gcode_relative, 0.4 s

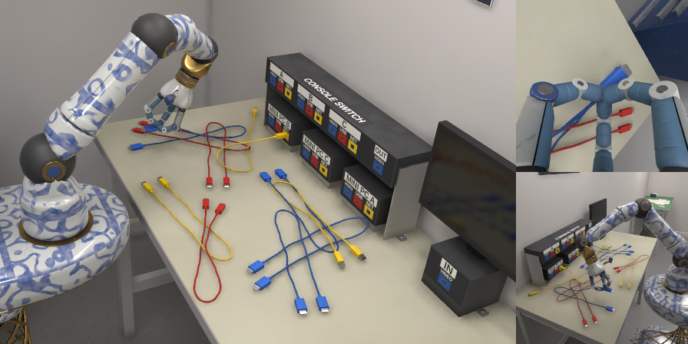R 391 252 80, -49 8 -87, -28 93 25, 1, tips 0 -7 133, 7 4 129, -7 7 133. Base. Camera -122 -1173 909, 43 73 -53, 88 -47 7

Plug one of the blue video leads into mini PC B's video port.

G91 G1 X39.1 Y-2.6 Z0.2 A-0.7 B1.0 C-31.1 S0.0
M100 (thumb) 0.0 2.8 -1.9
M100 (index) -3.3 -2.3 -1.8
M100 (middle) 2.7 -2.2 -3.2
